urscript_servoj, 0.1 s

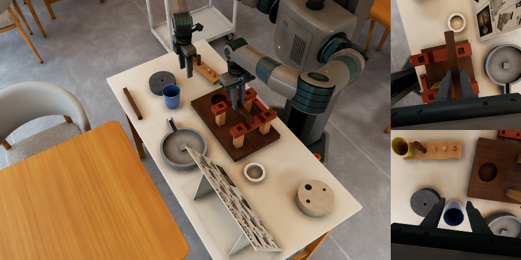R joints 107 46 -101 118 -79 86 70, 528 -220 177, 0 0 -100, 0 100 0, 58. L joints 117 25 -104 122 -70 84 -2, 464 100 215, 0 15 -99, 100 -6 0, 19. Torso joints 613. Base. Camera 1015 804 1258, -27 -53 -81, -87 49 -4
servoj([1.8721, 0.7987, -1.7656, 2.0554, -1.3826, 1.4965, 1.2289]) # right
rq_move(140) # right
servoj([2.0428, 0.4417, -1.8198, 2.1214, -1.2267, 1.4710, -0.0423]) # left
rq_move(216) # left
set_torso([0.613])
set_base([0.000, 0.000, 0.0000])

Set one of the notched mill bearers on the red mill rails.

servoj([1.8717, 0.7988, -1.7656, 2.0562, -1.3830, 1.4955, 1.2296]) # right
servoj([1.9998, 0.3972, -1.8475, 2.1157, -1.2713, 1.4263, 0.0544]) # left
rq_move(255) # left
set_base([0.000, 0.000, -0.0002])
